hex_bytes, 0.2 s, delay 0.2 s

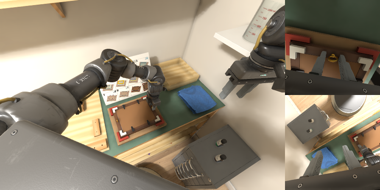R 296 307 243, 0 100 0, -100 0 -8, 50. L 69 701 448, 0 100 0, 37 0 -93, 32. Base. Head 20 52. Camera 769, 0 79 62, 100 0 0

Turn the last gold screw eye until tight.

8008008008008008008A87FB8058058107F1350B4A800800800800800
